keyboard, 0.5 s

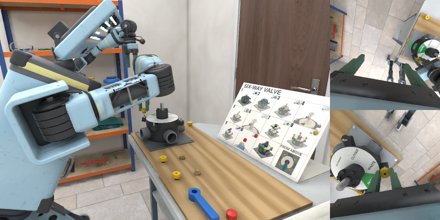R -113 286 1034, -1 100 1, -96 -1 27, 25. L -190 96 1249, 0 100 0, 48 0 -88, 110. Base. Camera 442, -1 28 96, 100 3 0

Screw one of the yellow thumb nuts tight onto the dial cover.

R> d1 f19 w2 e1 x24
